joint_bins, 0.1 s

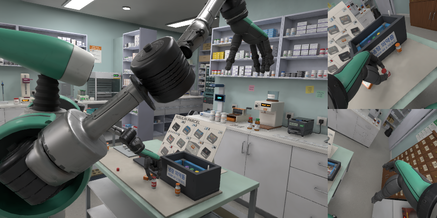R joints 135 16 -81 44 -95 99 -152, 568 -135 556, 0 0 -100, 100 0 0, 96, tips 15 -12 123, 21 106 124, 4 106 125, -13 107 122, -28 104 102. L joints 86 83 -99 132 44 -49 70, 432 231 66, 4 -17 -98, -100 -1 -4, 8, tips 15 -31 125, 15 -64 126, 7 -43 74, -10 -40 66, -21 -39 60. Torso joints 284. Base. Camera 96 -665 523, 38 91 -15, 93 -38 4

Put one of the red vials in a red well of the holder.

128 128 128 128 128 128 128 255 128 128 128 128 128 128 128 128 128 128 128 128 128 128 128 128 128 128 128 128 128 128 5 128 128 128 128 128 128 128 128 128 128 128 128 128 128 128 128 128 128 128
